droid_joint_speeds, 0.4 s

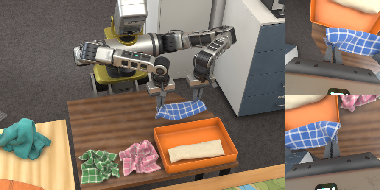R joints 129 1 -111 72 -46 85 -119, 435 45 956, 0 3 -100, 2 -100 -3, 3. L joints 126 46 -105 95 -63 97 -131, 435 214 957, 0 -4 -100, 0 -100 4, 7. Torso joints 234. Base. Camera 1632 -407 2164, -71 22 -67, 28 96 2

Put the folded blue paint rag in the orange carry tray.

[0.02, -0.16, -0.13, -0.25, -0.18, -0.17, -0.06, 0.99, -0.06, -0.01, 0.02, -0.19, -0.31, -0.19, -0.26, 0.96, 0.000, 0.000, 0.000, 0.000]
